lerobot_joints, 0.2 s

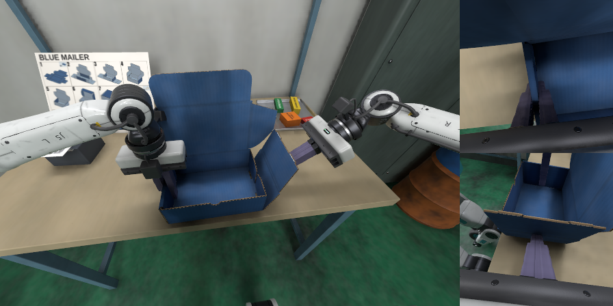R joints 78 70 -80 105 -50 65 -67, 426 -171 75, -2 77 -64, 100 2 0, 0. L joints 85 34 -81 108 -92 97 -105, 420 119 24, 0 0 -100, 2 -100 0, 9. Torso joints 222. Base. Head -7 44. Camera 151 -11 416, 72 -9 -69, -13 -99 0
{"right_j1.pos": 77.7, "right_j2.pos": 69.5, "right_j3.pos": -79.7, "right_j4.pos": 105.0, "right_j5.pos": -49.6, "right_j6.pos": 65.0, "right_j7.pos": -66.7, "right_grip.pos": 0, "left_j1.pos": 84.6, "left_j2.pos": 34.2, "left_j3.pos": -80.7, "left_j4.pos": 108.3, "left_j5.pos": -92.3, "left_j6.pos": 97.4, "left_j7.pos": -105.3, "left_grip.pos": 7, "t1.pos": 222.3, "forward.pos": 0.0, "left.pos": 0.0, "turn_left.pos": 0.0, "pan.pos": -7.2, "tilt.pos": 43.7}

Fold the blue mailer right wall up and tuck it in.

{"right_j1.pos": 76.1, "right_j2.pos": 67.3, "right_j3.pos": -79.6, "right_j4.pos": 106.5, "right_j5.pos": -51.8, "right_j6.pos": 61.7, "right_j7.pos": -64.5, "right_grip.pos": 0, "left_j1.pos": 84.2, "left_j2.pos": 34.3, "left_j3.pos": -81.0, "left_j4.pos": 108.4, "left_j5.pos": -92.7, "left_j6.pos": 97.0, "left_j7.pos": -105.2, "left_grip.pos": 0, "t1.pos": 224.4, "forward.pos": -0.1, "left.pos": 0.0, "turn_left.pos": 0.0, "pan.pos": -7.2, "tilt.pos": 43.7}
